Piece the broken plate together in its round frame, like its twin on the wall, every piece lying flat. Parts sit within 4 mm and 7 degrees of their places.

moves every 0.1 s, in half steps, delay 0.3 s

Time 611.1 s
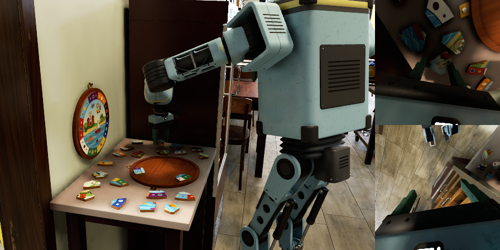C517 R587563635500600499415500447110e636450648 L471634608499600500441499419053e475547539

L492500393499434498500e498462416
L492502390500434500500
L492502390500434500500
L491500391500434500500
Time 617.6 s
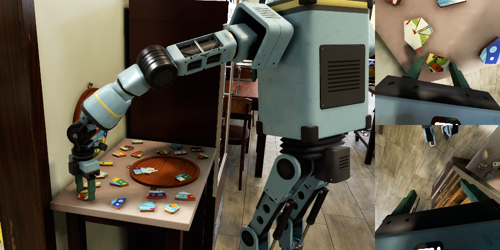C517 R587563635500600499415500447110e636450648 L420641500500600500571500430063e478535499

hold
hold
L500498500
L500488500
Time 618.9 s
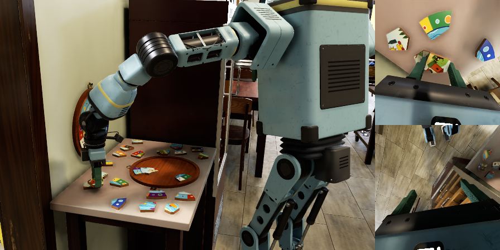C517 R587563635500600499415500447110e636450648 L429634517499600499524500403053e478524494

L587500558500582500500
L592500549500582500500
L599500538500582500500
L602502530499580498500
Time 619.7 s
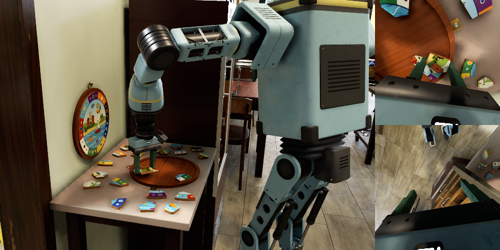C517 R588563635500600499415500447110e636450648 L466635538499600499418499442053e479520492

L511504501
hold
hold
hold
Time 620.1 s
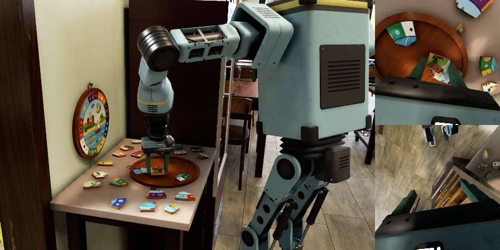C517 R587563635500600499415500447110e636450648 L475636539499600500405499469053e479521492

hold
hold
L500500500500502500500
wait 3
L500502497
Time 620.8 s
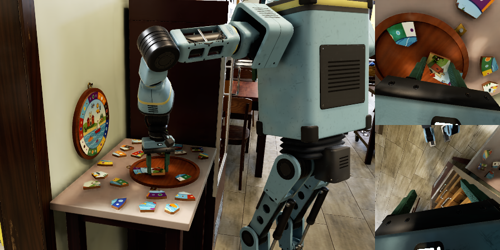C517 R587563635500600499415500447110e636450648 L475636539499600500405499469053e479521492

L500504497
L500508497
L500508500
L500508500
L500508500
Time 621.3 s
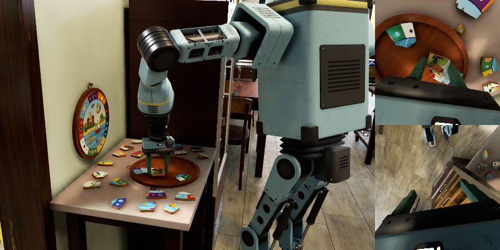C517 R587563635500600499415500447110e636450648 L475637539499600500405499469053e479521492

L500508500
L498508501
L498506501
hold
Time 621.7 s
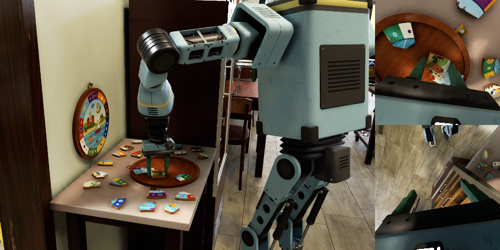C517 R587563635500600499415500447110e636450648 L475639539499600500405499469053e479523492

hold
L500500500500500500505
hold
hold
hold
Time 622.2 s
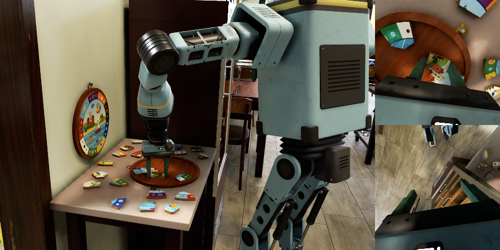C517 R587563635500600499415500447110e636450648 L475640539499600500405499469053e478523493

L500498500
L500488500
L498478501
L495470512
L490468529
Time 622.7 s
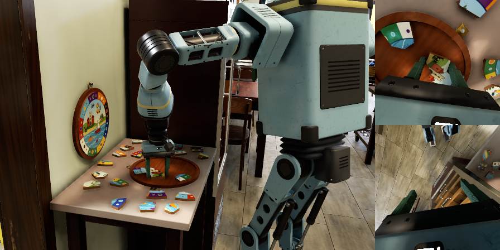C517 R587563635500600499415500447110e636450648 L475639539499600500405499469058e479523492

L482466556
L474466581
L468466594
L466470600
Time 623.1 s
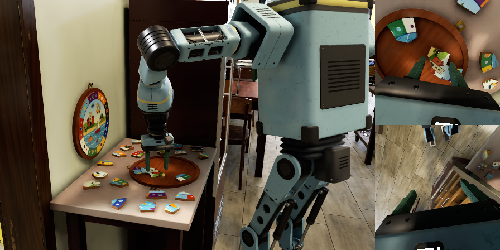C517 R588563635500600499415500447110e636450648 L474634542499600500405499469058e479520492

L467480602
L469492598
L472498583
L478500562
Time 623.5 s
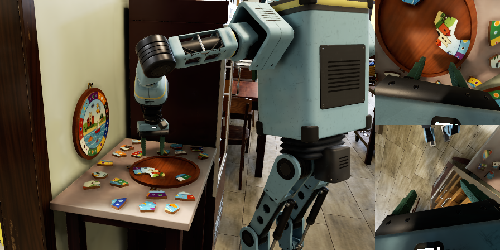C517 R587563635500600499415500447110e636450648 L467626562500600500405500469058e476528499

L486500540
L492500522
hold
hold
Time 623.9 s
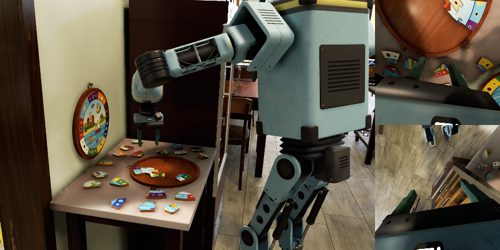C517 R587563635500600499415500447110e636450648 L462625580500600500405500469058e474538511

L500502500
hold
hold
B505502499
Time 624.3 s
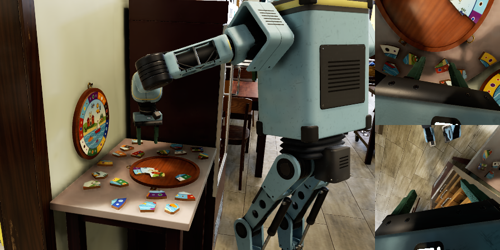C517 R587563635500600499415500447110e636450648 L461625583500600500405499469058e474540514

B511505498
B511505498
hold
hold
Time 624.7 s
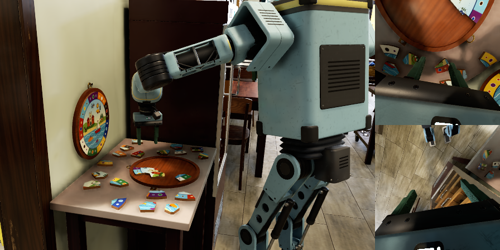C517 R587562635500600500415500447110e635450649 L460625583499600500405499469058e473540514

hold
L503496497
hold
hold
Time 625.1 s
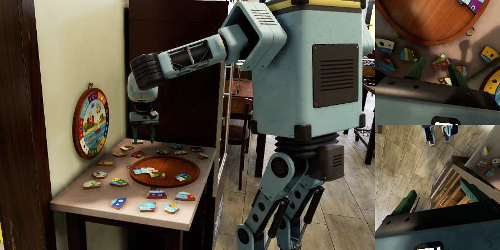C517 R584563637500600499415500447110e633450650 L457625586500600500405499470058e470540517

hold
hold
hold
hold
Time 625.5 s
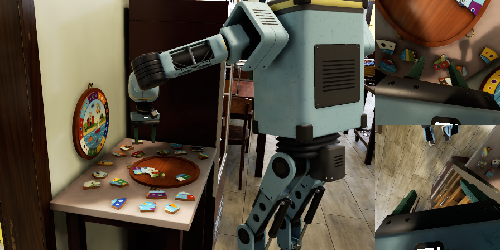C517 R584563638500600499415500447110e633450650 L457625586500600500405500470058e470540516

L496504514
L490506529
L482512556
L474518581500498500500
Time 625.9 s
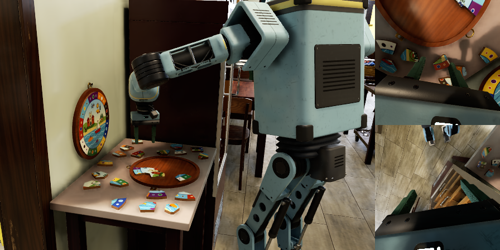C517 R585563637500600499415500447110e633450650 L458625586499600500405499470058e471540516

L469522595
L466520600
L466520600
L468520596501498502500
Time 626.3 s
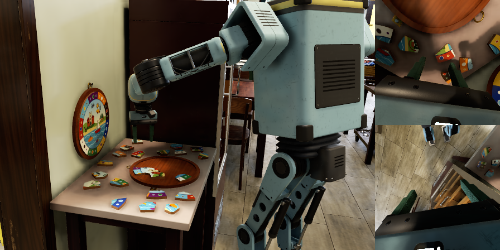C517 R585563637500600500415500447110e633450650 L453629600500600500405500469058e472549533

L474516581
L478512565
L483508542
L492506522
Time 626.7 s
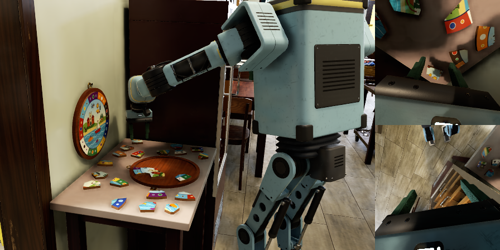C517 R585563637500600500415500447110e633450650 L446633622500600500405500468058e478554558

L496504508
hold
hold
hold
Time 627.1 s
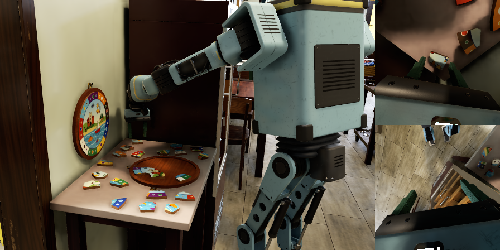C517 R585563637500600500415500447110e633450650 L443635630500600500405500468058e482554568

hold
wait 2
L497512503500498500500
L494524502
L498524501
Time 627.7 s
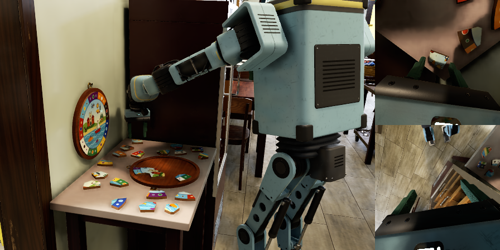C517 R585563637500600499415500447110e633450650 L443635630499600500405500468058e482554568

L500518500
L500514500
L500512500
L498508501
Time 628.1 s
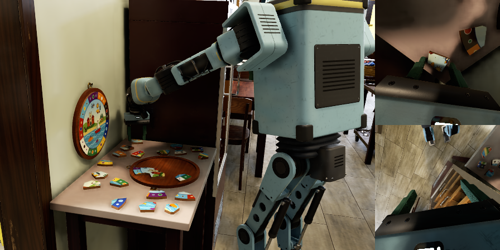C517 R585563637500600499415500447110e633450650 L443640630500600500406500467058e485555572

L500504500498500501487
L500500500
hold
hold
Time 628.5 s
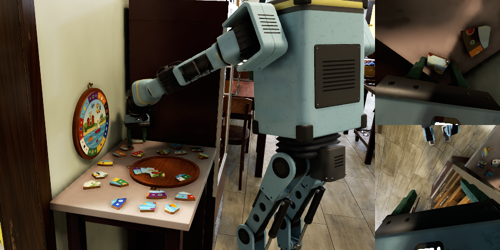C517 R585563637500600499415500447110e633450650 L443642630499600500406500467058e486555574

L500498500
L500488500
L500478497
L504470486500502497500
L510470468500504497500e461490431
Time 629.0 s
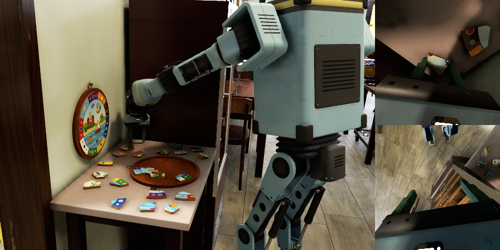C517 R585563637500600499415500447110e633450650 L443641630499600499406499467049e486555574

L520480445500508500500
L527492423500510500500
L535498407500512500500
L537498397499514498500
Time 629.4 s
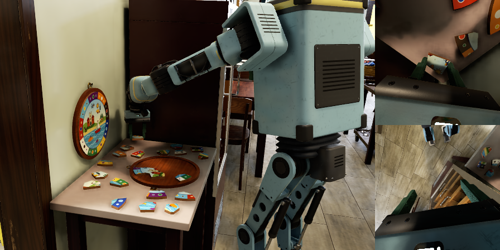C517 R585563637500600499415500447110e633450650 L444635625499600500405499469049e480554564

L539500390500514497500
L541500389500514497500e488462391
L541500389500514500500
L541502389500514500500
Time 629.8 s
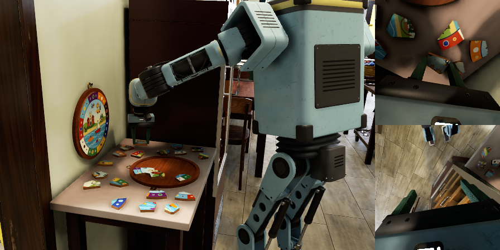C517 R585563637500600499415500447110e633450650 L453634601499600499402499480049e472551532

L539502390499514498500
L539500390499514498500
L535502404500512500500
L527506426500510500500
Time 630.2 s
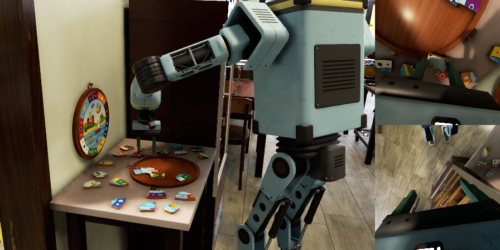C517 R585563637500600499415500447110e633450650 L460634579499600500401499489049e472543516

L519508451499508498500
L510508474
L503506487500502500500
hold
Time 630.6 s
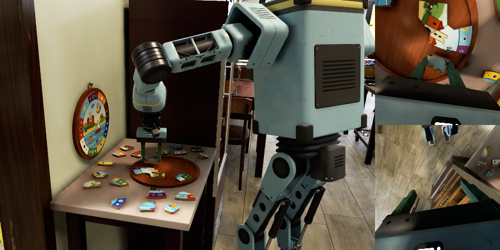C517 R585563637500600499415500447110e633450650 L468635559499600499400499499049e473531501

L502500499
hold
L500500500
hold
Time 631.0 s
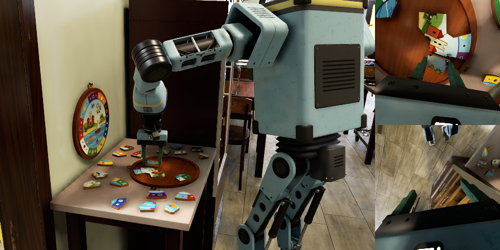C517 R585563637500600499415500447110e633450650 L468636558499600499400499500049e474530500

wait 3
L498504501
L498506501
L500508500
L499508498
L500510500
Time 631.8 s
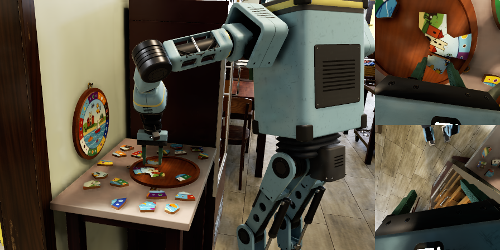C517 R585563637500600499415500447110e633450650 L468637558499600499400499499049e474531501

L502510499
L500508497
L499506498
hold
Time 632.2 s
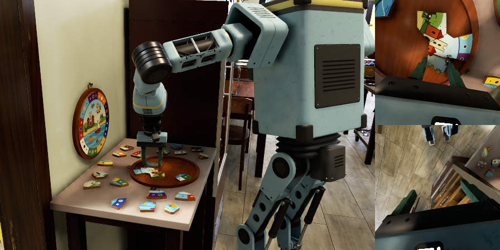C517 R585563637500600499415500447110e633450650 L468639558499600499400499499049e474532501

hold
hold
L500500500500500500510
L500500500500500500504
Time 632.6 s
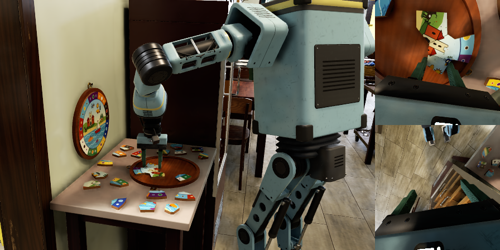C517 R585563637500600499415500447110e633450650 L468640557499600499400499500049e474533501

L500496500
L500486500
L498476501500504500516
L496470508502516499500
L490472519500532500500
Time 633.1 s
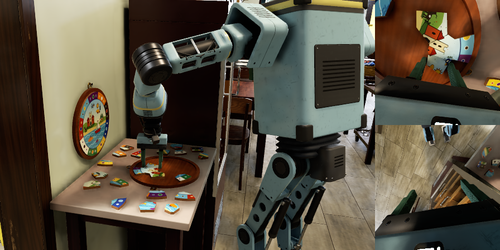C517 R585563637500600499415500447110e633450650 L468639557499600499400499500053e474532501

L481484534500558500500
L476496546499578498500
L471500550500584500500
L469500554500588500500
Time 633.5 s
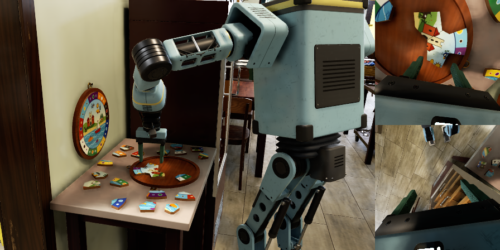C517 R585563637500600500415500447110e633450650 L466633560499600500402499519069e473531502

L469500554500586500500e490524542
L470500555500586500500
L469500554500586500500
L471500553500586500500
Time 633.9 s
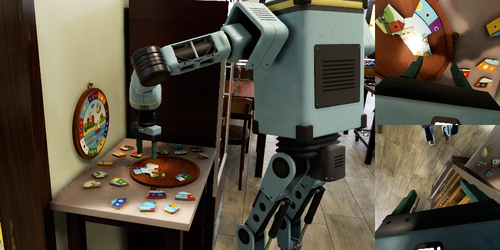C517 R585563637500600500415500447110e633450650 L460633572500600499433500574069e472537510

L469500554501586502500
L472504551501584502500
L476512543500578500500
L483516530500564500500
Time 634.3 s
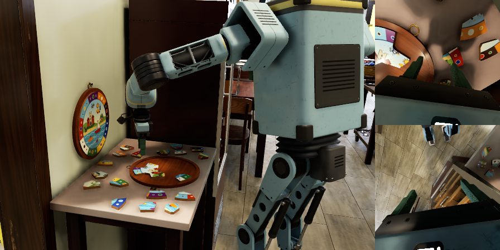C517 R585563637500600500415500447110e633450650 L453633584500600499492501600069e470542520

L490512519501542502500
L495508509501522502500
hold
hold
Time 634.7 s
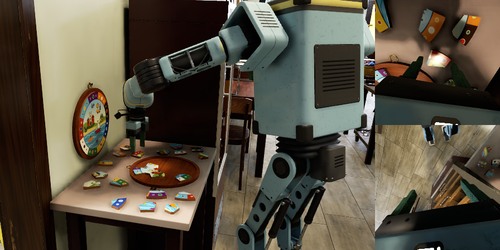C517 R585563637500600499415500447110e633450650 L449636592500600499544501590069e471546528

hold
hold
hold
hold
hold
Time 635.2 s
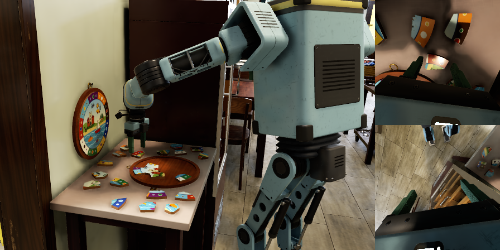C517 R585563637500600499415500447110e633450650 L448636593500600500549500587069e471547528

L500512500
L502522499
L502520499
L501512502
L500508503
L500504500498500501487
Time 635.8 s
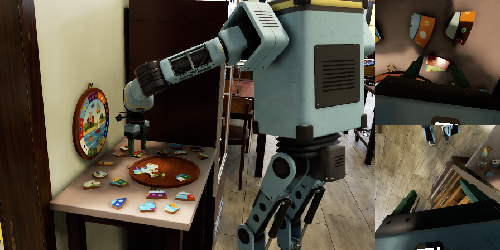C517 R585563637500600499415500447110e633450650 L449639593500600500549500587069e471548529

hold
L498500501500500500500
hold
L500498500
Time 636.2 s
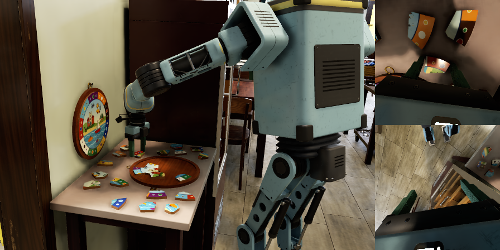C517 R585563637500600499415500447110e633450650 L449641593499600499549501587058e472549530

L500488500
L500476497500498500500
L505468488500488500500e492474481
L513470471500472500500
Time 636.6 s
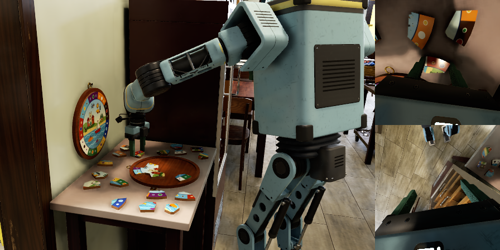C517 R585563637500600499415500447110e633450650 L449640593499600499549501587058e471548530

L521480444500448500500
L532494419500428497500
L539498406502420499500
L541498402500418500500
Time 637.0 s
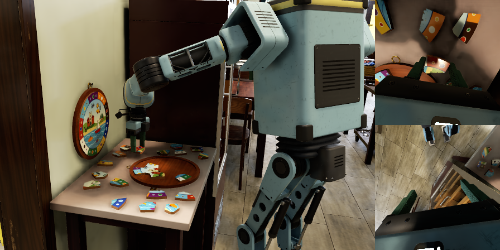C517 R585563637500600499415500447110e633450650 L450634589499600499535501594058e470544525

L541500399500418500500
L541500399500418500500
L541500399499418498500
L541500399499418498500
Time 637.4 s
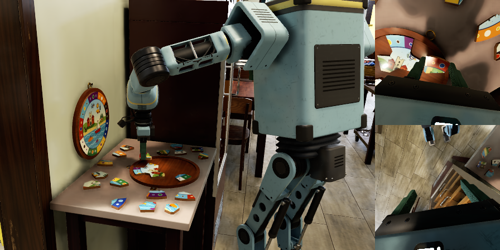C517 R585563637500600499415500447110e633450650 L459634567499600500475500597058e472535508

L543500398500418500500
L539500403500418500500
L532504419500426500500
L526508437500436500500
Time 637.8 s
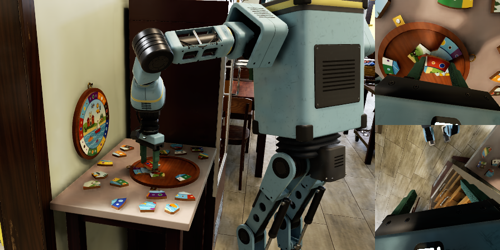C517 R585563637500600499415500447110e633450650 L469634542499600500418500558058e475519494

L518508459499454498500
L509506480499476498500
L504504492500490500500
L500502497
